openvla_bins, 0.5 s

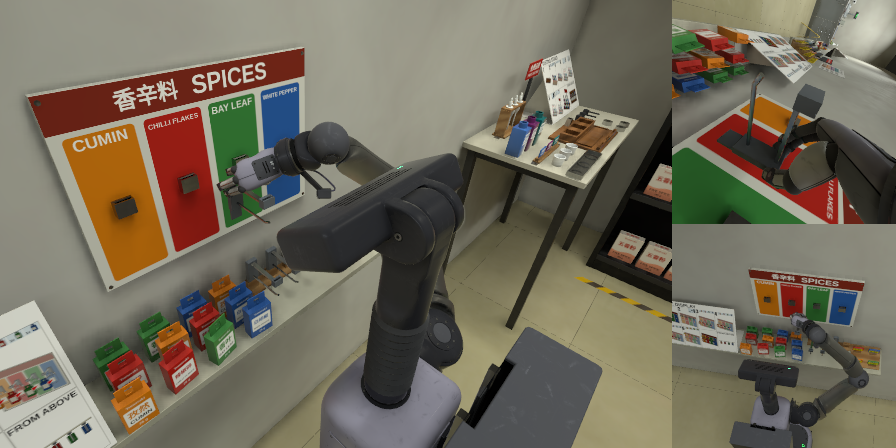R -188 -75 731, -65 5 76, -68 40 -61, 23, tips 13 20 104, 21 56 105, 6 56 105, -9 36 47. Base. Camera 1522, 4 -81 -58

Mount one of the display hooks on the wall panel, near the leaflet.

59 114 58 127 128 126 26 128 128 128 128 128 128 128 128 128 128 128 128 128 128 128
